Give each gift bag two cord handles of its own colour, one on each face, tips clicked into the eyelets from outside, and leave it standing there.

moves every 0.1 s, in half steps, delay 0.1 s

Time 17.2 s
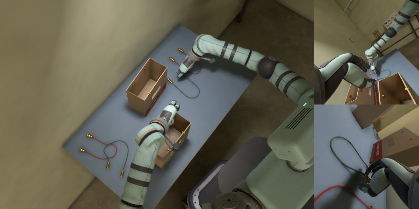C567 R529820422481597511429494430002t515528590i517548591m505537555e620775405 L515760346527593525465533413032t512483605i518438605m504438605e480746247

R529458410479496519500t502512494i501488492m500501498 L522542482480524489500
R528458406478496521500t502513493i499487491e562526498 L521542484480522489500
R529458404477496519500t504515492i499486490 L519542485478520491500
R528460403479494516500 L515534490484514494500
R528460403484494515500 L508522494493508499500
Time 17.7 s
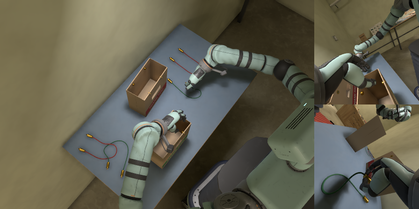C567 R536809397464593493434470431001t515529589i516547591m505538553e637782404 L520772341539592501450522416032t512483605i518438605m504438605e480751252

R526458401488496510500 L504510496
R526458401490496507500
R526458401493494504500
R526458401
R522460400499496501500
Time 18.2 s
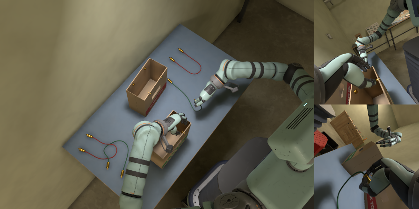C567 R544797368458590485439460431001t516529589i516547591m505538553e644783403 L521774340539592498448520417032t512483605i518438605m504438605e480752252

R516460400499494501500e479508494
R503462399
R488464399499496499500
R465470402501496499500
R450476413503496497500
